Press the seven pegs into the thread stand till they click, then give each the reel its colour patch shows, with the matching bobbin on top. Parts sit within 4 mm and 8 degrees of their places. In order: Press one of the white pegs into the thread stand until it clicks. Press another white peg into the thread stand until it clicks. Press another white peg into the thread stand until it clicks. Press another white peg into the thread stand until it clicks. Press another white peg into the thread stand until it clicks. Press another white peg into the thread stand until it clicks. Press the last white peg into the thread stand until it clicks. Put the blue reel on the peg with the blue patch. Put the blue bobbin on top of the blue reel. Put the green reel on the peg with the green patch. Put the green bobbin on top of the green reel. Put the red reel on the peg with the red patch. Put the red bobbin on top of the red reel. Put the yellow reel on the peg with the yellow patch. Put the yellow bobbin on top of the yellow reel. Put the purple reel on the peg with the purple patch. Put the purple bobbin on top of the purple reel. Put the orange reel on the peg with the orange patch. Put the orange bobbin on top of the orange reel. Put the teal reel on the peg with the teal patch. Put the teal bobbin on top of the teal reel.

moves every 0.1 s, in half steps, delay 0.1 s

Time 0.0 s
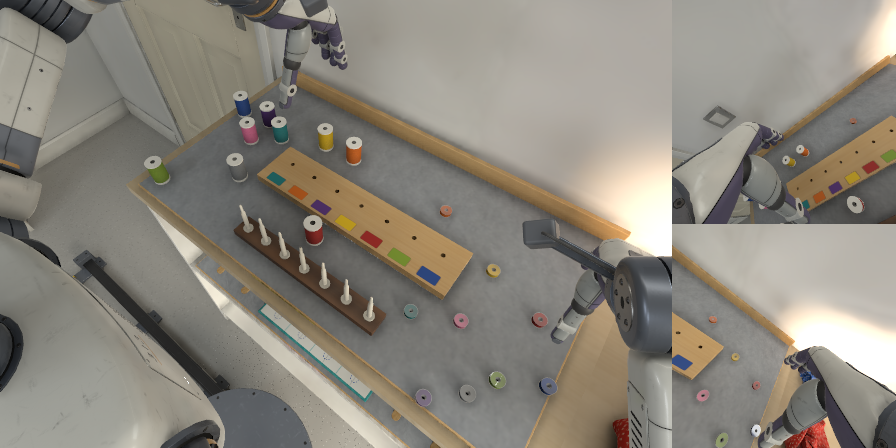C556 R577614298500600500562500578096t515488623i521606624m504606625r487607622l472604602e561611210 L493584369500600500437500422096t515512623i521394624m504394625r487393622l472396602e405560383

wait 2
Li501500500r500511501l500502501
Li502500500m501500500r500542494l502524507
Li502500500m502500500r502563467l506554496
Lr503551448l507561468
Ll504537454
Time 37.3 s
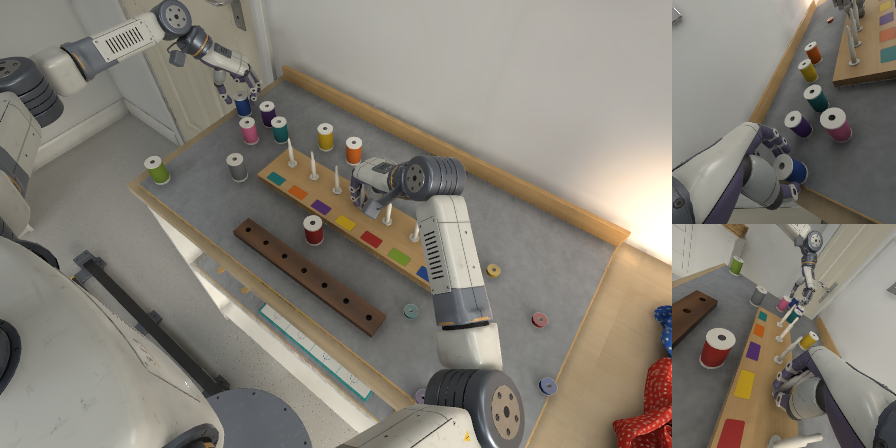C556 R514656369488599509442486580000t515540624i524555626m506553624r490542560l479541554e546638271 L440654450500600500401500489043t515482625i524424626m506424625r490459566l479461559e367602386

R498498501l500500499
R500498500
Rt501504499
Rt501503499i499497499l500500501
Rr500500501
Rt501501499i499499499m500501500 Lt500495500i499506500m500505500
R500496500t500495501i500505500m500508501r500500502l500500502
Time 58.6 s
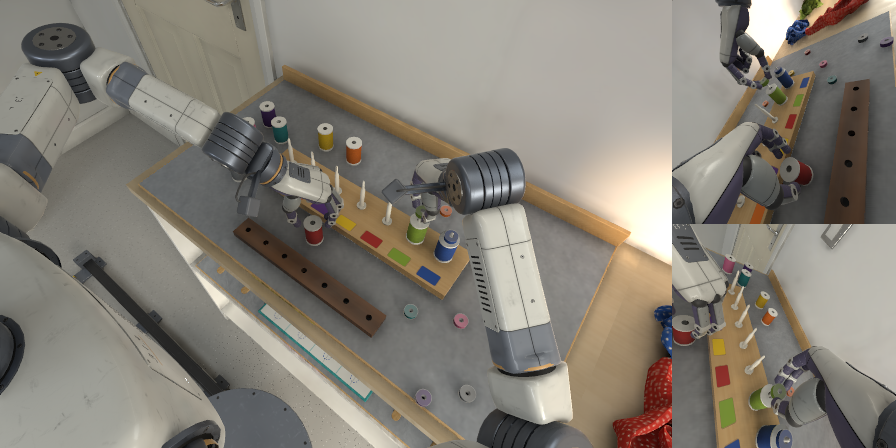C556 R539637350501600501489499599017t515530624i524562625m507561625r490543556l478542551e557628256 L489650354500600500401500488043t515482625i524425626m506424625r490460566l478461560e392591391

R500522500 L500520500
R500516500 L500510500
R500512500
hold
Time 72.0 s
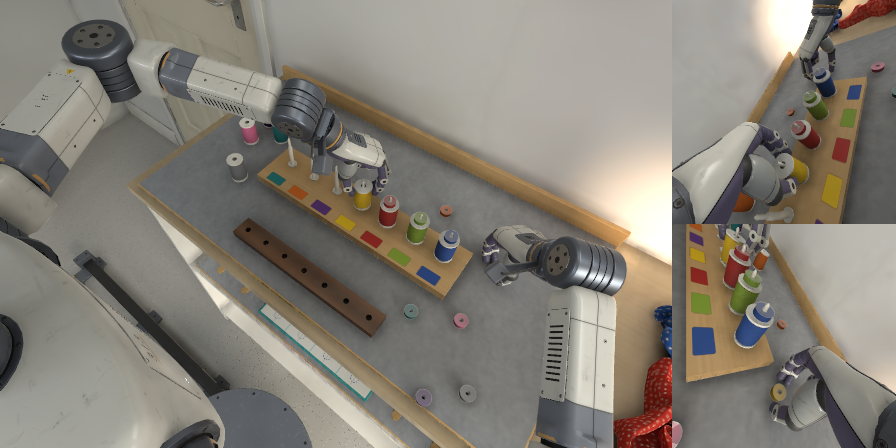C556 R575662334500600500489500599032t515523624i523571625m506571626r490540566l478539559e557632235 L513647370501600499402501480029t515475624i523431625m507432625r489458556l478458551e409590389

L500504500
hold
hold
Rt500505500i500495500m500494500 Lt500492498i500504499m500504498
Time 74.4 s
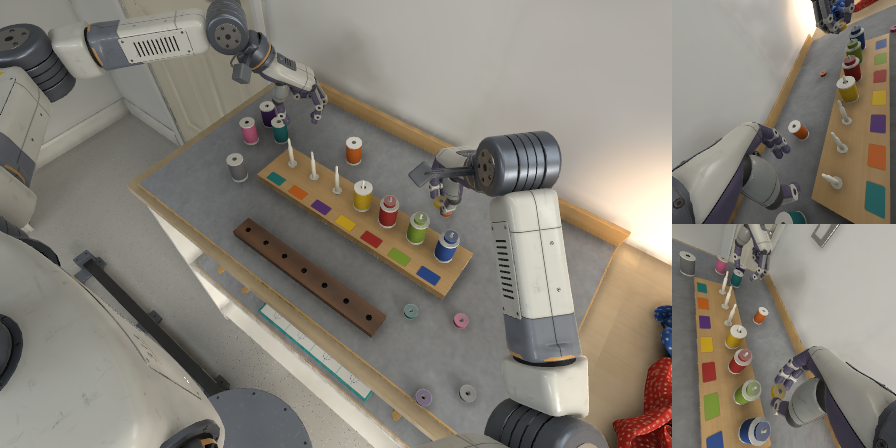C556 R544630352500600500489500599017t515530624i524562626m506562626r491541557l479541552e558623257 L480636413501600499401500486043t515482625i524424625m507424625r490459565l479461559e377590389

R403486556 L431520585
R404490558t500512497r500501499 L433516584
R405500555t501512497 L435520583500502500500
R420516545i499494499r500502499e467500552 L443520573
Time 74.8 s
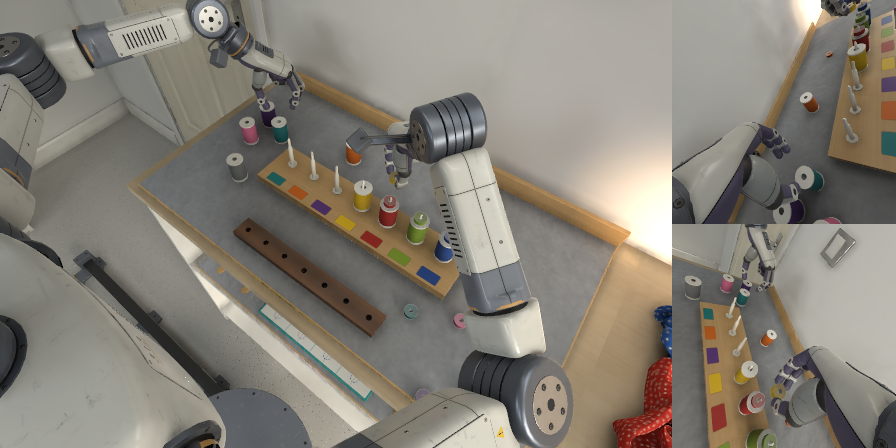C556 R525628363500600500489500599017t515530624i524562625m506562626r490542556l478541551e553622272 L467640429500600500401500487043t515482625i524424625m507424625r490459565l479461559e372593388

R437530536e474506534 L453524559501502502500
R464536521 L469526540
R482534509 L484524523
R495520503 L492516510
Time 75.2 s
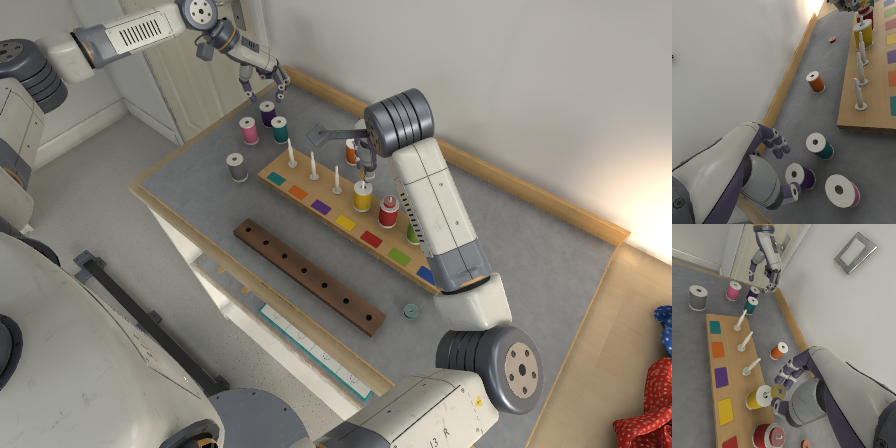C556 R514632370500600500489500599017t515530624i524562626m506562626r490543556l478541551e548623280 L459644439500600500401500489043t515482625i524424625m507424625r490459565l479461559e371595388

R500508500
hold
hold
hold
R500506500503500498500 L502512499
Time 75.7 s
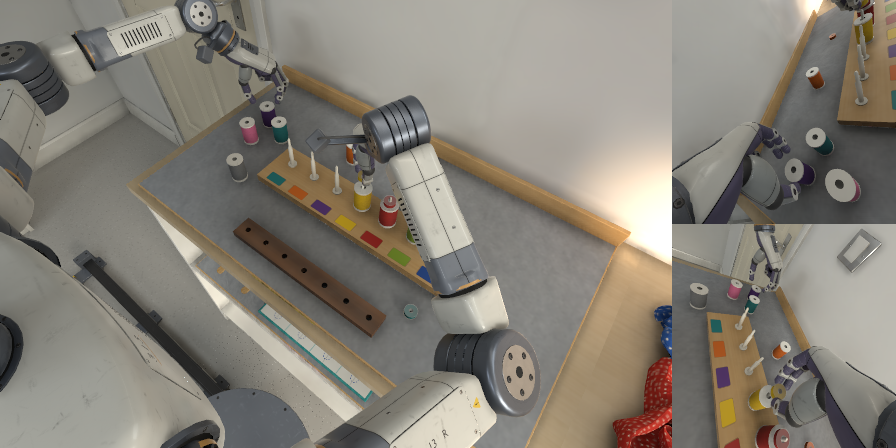C556 R514635370500600500489500599017t515530624i524562626m506562626r490543556l478541551e547625279 L457646440500600500401500489043t515482625i524424625m507424625r490459565l479461559e372596388

R497514499507500496500 L500524500
R497522499 L500534500
R500526500 L500536500
R500526500 L503530501
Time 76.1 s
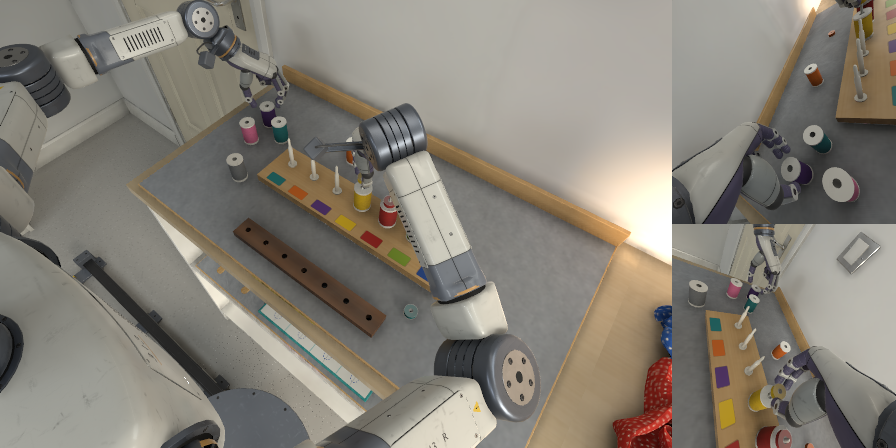C556 R514637370502600503489497599017t515530624i524562626m506562626r490543556l478541551e547627278 L457650440499600500401499489043t515482625i524424625m507424625r490459565l479461559e372598388

R500524500 L500522500
R500516500 L500510500
R500510500
R500504500
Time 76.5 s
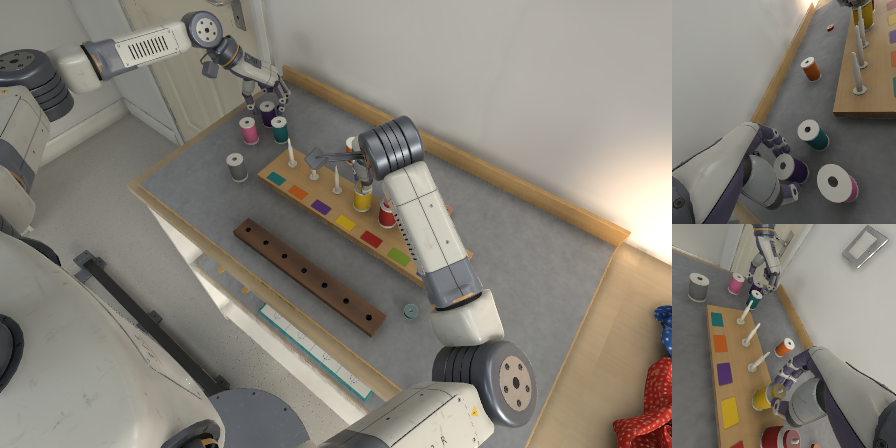C556 R514641370501600503489497599017t515530624i524562626m506562626r490543556l478541551e547629277 L458654440499600500401499489043t515482625i524424625m507424625r490459565l479461559e372600388

hold
hold
Rt501506499i499497499m500497499 Lt500495500i500505500m500505500
R500500500t500499500i500499500m500499500
Rt500498500i500502500m500502500 Lt500495500i500505500m500505500
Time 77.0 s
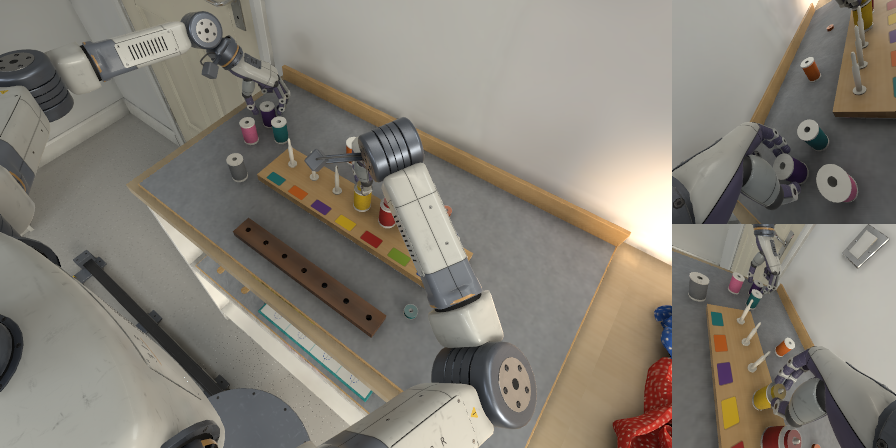C556 R514642370502600503489497599018t515530624i524562626m506562626r490543556l478541551e547629277 L458654440500600500401500489041t515481625i524425625m507425625r490459565l479461559e372600388

R500498500t500496500i500505500m500505500 Lt500495500i500505500m500505500
R500486500t500494500i500509500m500510500r500499502l500499501 Lt500495500i500505500m500505500
R501472497m500508500r500497503l501497503 Lt499500500i500505500m500502500
R503460486t500498500i500504500m500504500r500499505l500498505 Lt500497499i500501499
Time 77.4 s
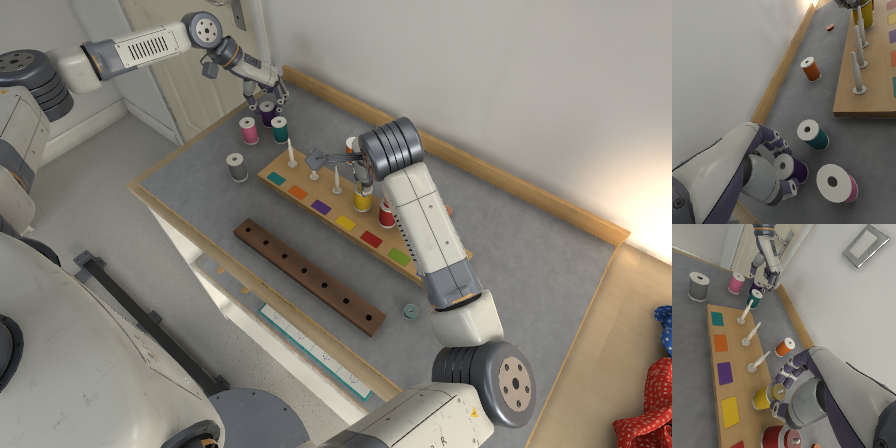C556 R514641370501600503489497599027t515525625i524567626m506567626r490543556l478541551e547629277 L458654440500600500401500489031t515476625i524431626m507431626r490459565l479461559e372600388

R506460470r500499503 L500496500t501492498i499502499m500503499r500500499l500500499
R513470444i500499500r500501505l500500502 L502480499t501486497i499504499m499505498r500500497l500500497
R521486422499498498500r500499505l500501503 L504456495l501500497
R523504404m500499500 L512430485i499506499m500506498r500500497e494470499
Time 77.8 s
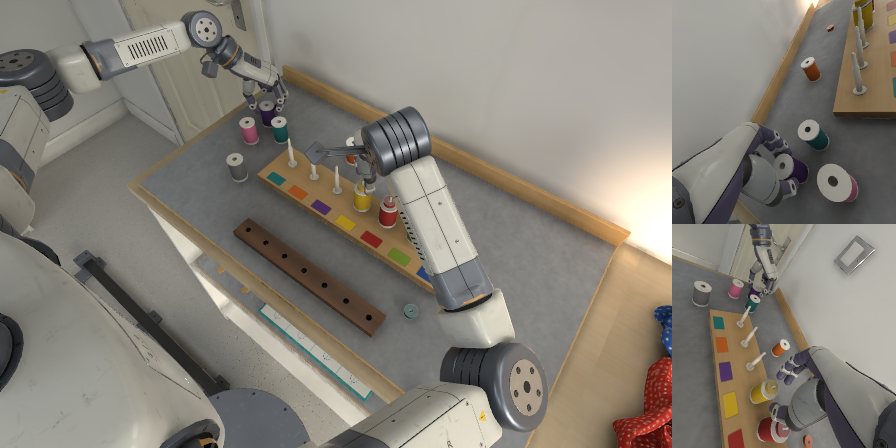C556 R515634365502600503489497599033t515523625i524571626m507571626r490541561l478539556e550626274 L458653441500600500401500489029t515475624i524431625m506431626r490459564l479461558e372599388

R525514395498496501500r500500502l501500502 L519414474500498500500r500500497l501499497e493464500
R524524394r500500501l501500501 L530410454i499507498e493460497
R525528395498496501500 L542416439500498500500r500500497e499462498
R525528395l500500501 L552428426500498500500r500499497l500500498
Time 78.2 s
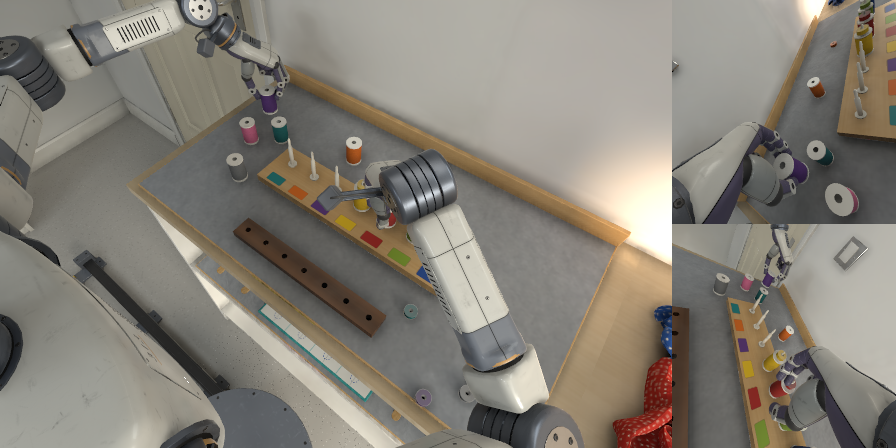C556 R519636345502600503487497599032t515523625i524570626m506571626r490541566l479540558e556629257 L461638436500600500401500488028t515475624i523432625m506432625r490459561l479460555e371593388

R525528395497496502500 L559440419499496498500
R525528395 L562452412
R525528395497496502500 L564460408499496498500r500499498l500499499
R525528395 L566468407498496501500e532474505
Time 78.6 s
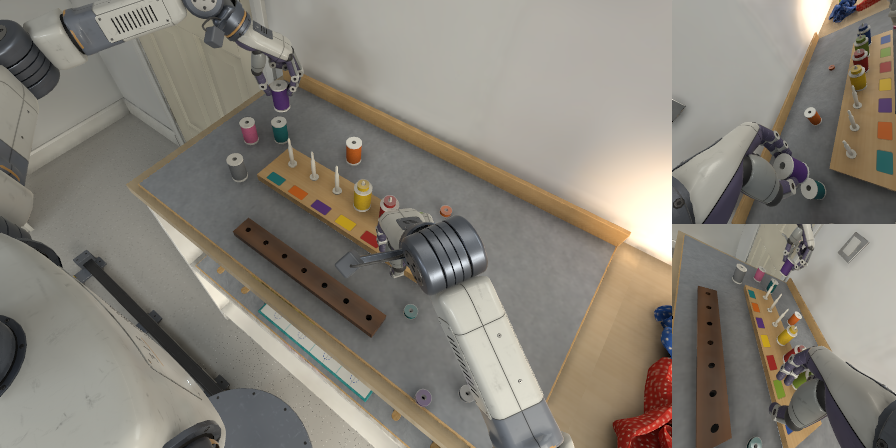C556 R524641325501600502485498599032t515523625i524570626m506571626r490540566l478539559e559630234 L472626421501600500401501486028t515475624i523432625m507432625r490459558l479460553e372588388

R525528395497496499500 L566472407498496501500e537470505
R525530395 L568478406500496500500r499499499l500499499e544472505
R525530395498496501500 L566484404e548478504
R524528401 L564490408499496498500e554476503
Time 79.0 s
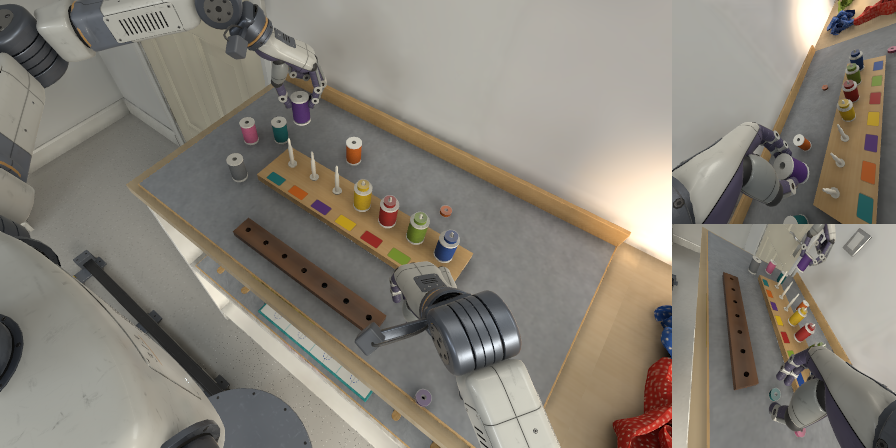C556 R529647305501600501483499599032t515523625i524570626m506570626r490540566l478539559e556620205 L484621403500600500401500483028t515475624i523432625m507432625r490458556l478459552e379583389

R522526405498496501500 L562498412
R521528415e451304436 L553514425
R519528426e452346462 L545528437
R517528449e466412481 L530536459500498500500
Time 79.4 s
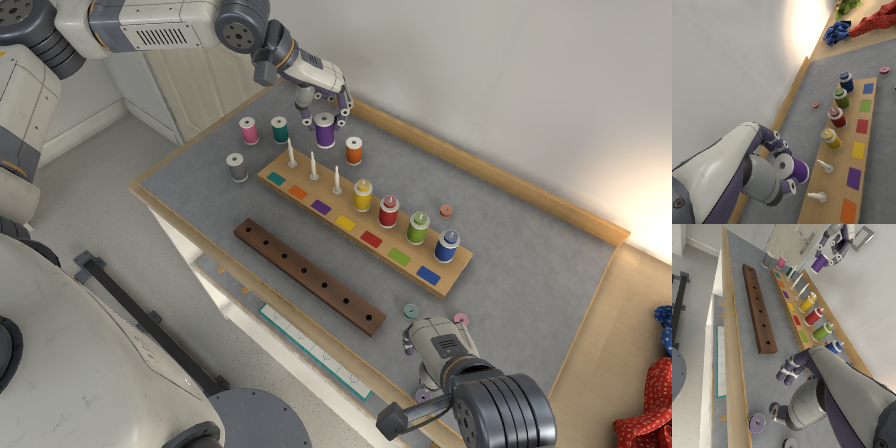C556 R533652286500600500480500598032t515523625i524570626m506570626r490540566l478539559e548585184 L496620385501600500402501481028t515475624i523432625m507432625r490457556l478458551e390579389

R510526467 L516534477
R505520485 L506524491
L502512499
R500502500
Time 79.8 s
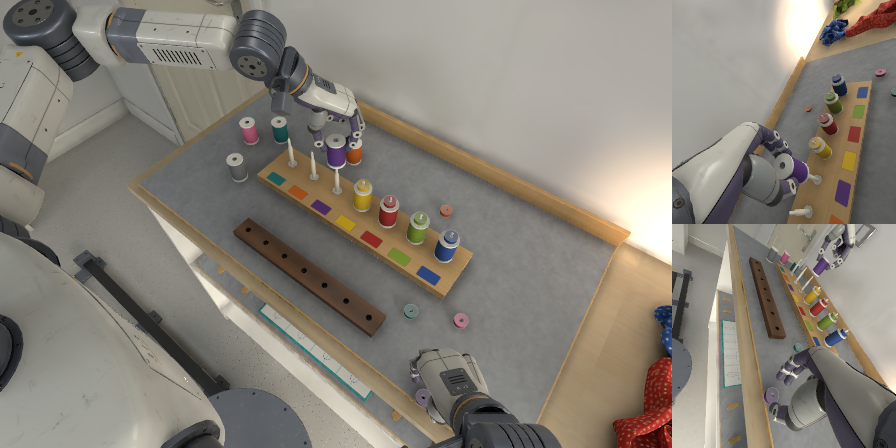C556 R535657279500600500481500598032t515523625i524570626m506570626r490540566l478539559e544573181 L500626380501600499402501480028t515475624i523432625m507432625r490457556l478458551e394580390

R500500500
hold
R500504500 L500502500
R500514500 L500508500503500501500
R500522500 L500516500
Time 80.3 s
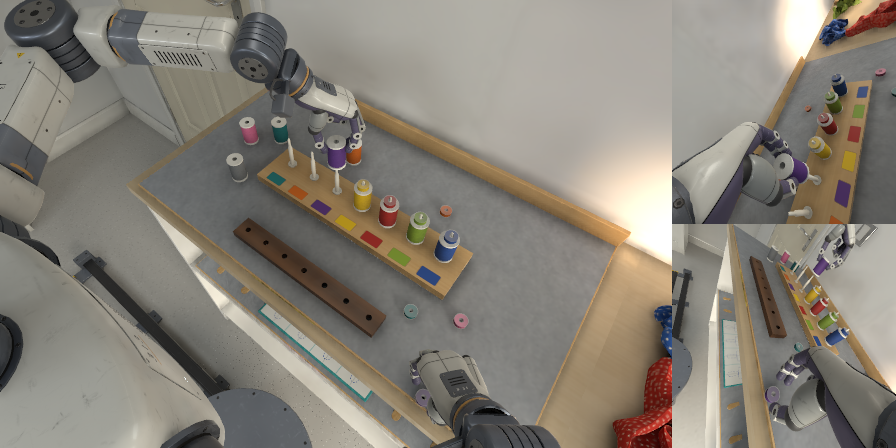C556 R535657278500600500480500598032t515523625i524570626m506570626r490540566l478539559e544574181 L501627380501600500402501480028t515475624i523432625m507432625r490457556l478458551e394580390

R500522500 L500524500
R500518500 L500532500501500502500
R500512500 L498544501
L499554498
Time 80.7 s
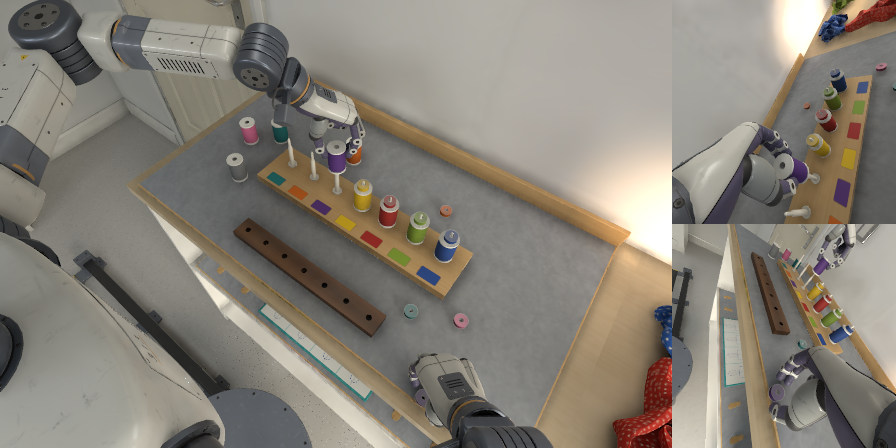C556 R535661278500600500480500598032t515523625i524570626m506570626r490540566l478539559e545576182 L501631380500600501402500480028t515475624i523432625m507432625r490457556l478458551e395582390

R500502500 L500560500
L500558500
L500550500
L499538498e503512501
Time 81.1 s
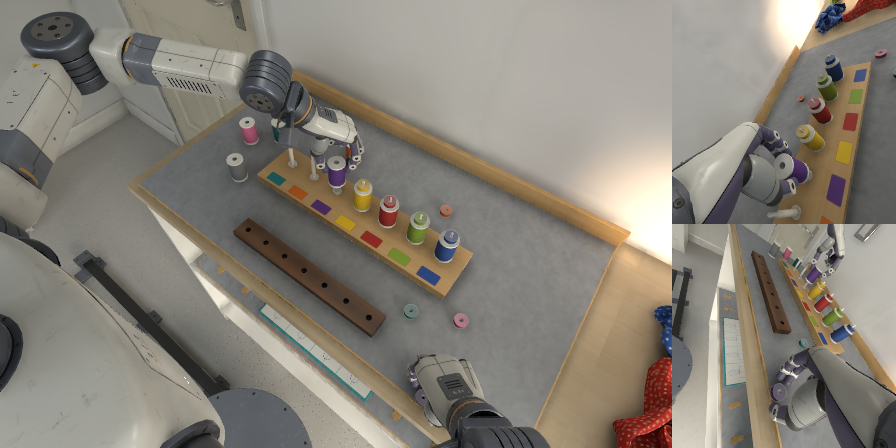C556 R535662279500600500480500598032t515523625i524570626m506570626r490540566l478539559e546577182 L500642380500600501402500481028t515475624i523432625m507432625r490457556l478458551e395587390

R500500500 L499526498
L500514500
hold
hold
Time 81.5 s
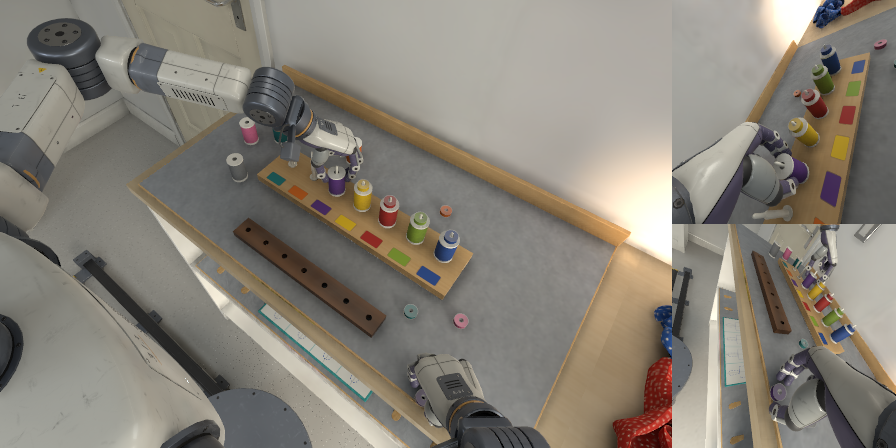C556 R535662279500600500480500598032t515523625i524570626m506570626r490540566l478539559e546577182 L500647380500600501402500481028t515475624i523432625m507432625r490457556l478458551e395589391

Rt500504500i500495500m500495500 L500500500t502490498i500505499
Rt500506500i500494500m500494500 Lt501496499i500502499m500502499
Ri500493500m500493500 L500498500t500501500i500499500m500499500
Rt500505500i500493500m500493500 L500496500t500503500i499497500m500497500
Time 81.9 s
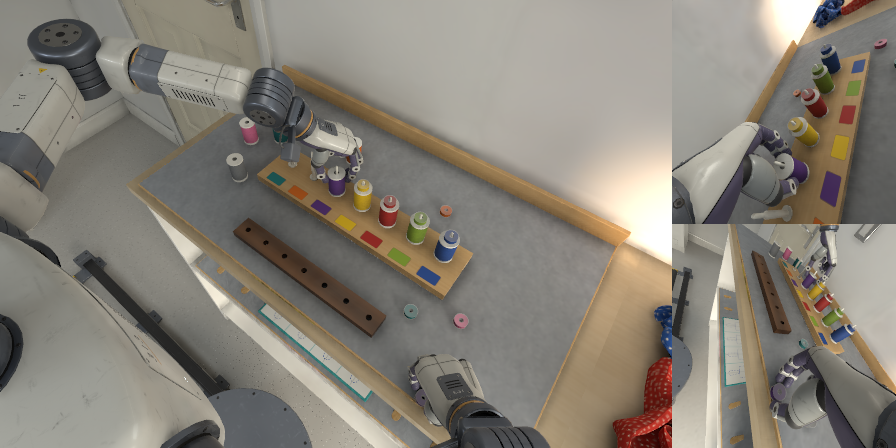C556 R535662279500600500480500598023t515527625i524565626m506566626r490540566l478539559e546577182 L500648380500600501402500480029t515476624i524432625m507432625r490457556l478458551e395590391

Rt500505500i500493500m500493500 L500488500t500504500i500495500m500495500
Rt500500499i500498499m500493499 L501478502t500506500i500493500m500493500r500500503l500501503
Rt500505498i499497498m500498498 L502466506i500496500m500495500r500501504
R500498500t501510497i499495498m500497497r500500498l500500499 L503458515t500502500i500498500r501503505l501502506
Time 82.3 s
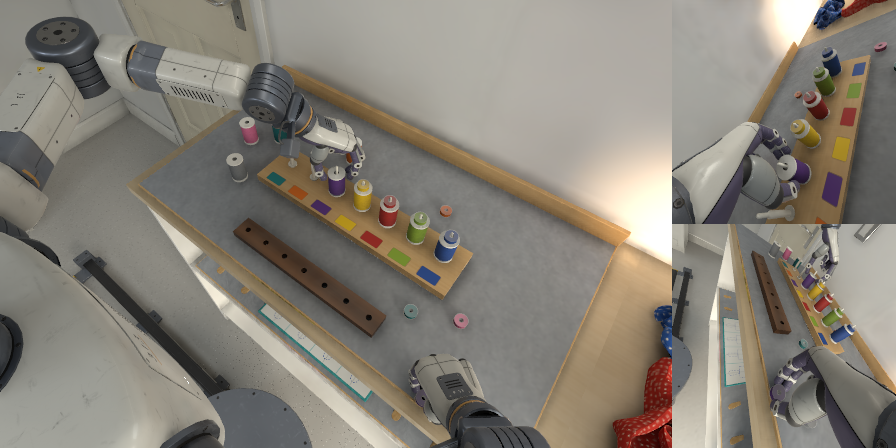C556 R535662279500600500480500598019t515527625i524561626m507560626r490540566l478539559e546577182 L500645380500600501402500481041t515481624i524425625m507425625r490458558l478459553e395589390

R498486508t501514497i499495499r500500497l501500497 L505456533500502500500r500502505
R493470522t501512498 L508460552500504500500r500500504l500500503
R483462547i499494498m499496498r500500497 L509464573500506500500r500499503l500500502
R475462571t501510497i498493498m499495498r500500497l501500498 L511468583497508499500r500500502l500500502e509494499
